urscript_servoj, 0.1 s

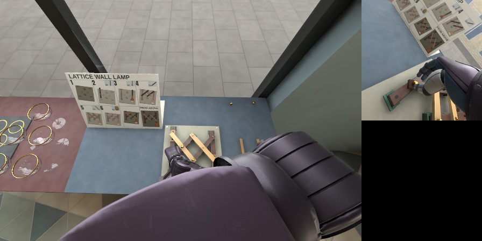R joints -16 22 -47 117 -28 -67 56, 267 -42 65, 0 0 -100, 100 2 0, 17, tips 13 25 104, 20 55 105, 5 55 105, -9 35 47, -18 35 43. Torso joints 848. Base. Head -22 63. Camera 107 -26 749, 42 -17 -89, -38 -92 0
servoj([-0.2828, 0.3850, -0.8285, 2.0411, -0.4867, -1.1704, 0.9806])
rq_move(201)
set_thumb([0.013, 0.025, 0.104])
set_index([0.020, 0.055, 0.105])
set_middle([0.005, 0.055, 0.105])
set_ring([-0.009, 0.035, 0.047])
set_little([-0.018, 0.035, 0.043])
set_torso([0.848])
set_base([0.000, 0.000, 0.0000])
set_head([-0.3900, 1.0983])

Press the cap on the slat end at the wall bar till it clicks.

servoj([-0.2550, 0.3755, -0.8199, 2.0299, -0.4607, -1.1767, 0.9628])
rq_move(190)
set_thumb([0.012, 0.024, 0.104])
set_index([0.020, 0.057, 0.105])
set_ring([-0.009, 0.034, 0.052])
set_little([-0.018, 0.033, 0.047])
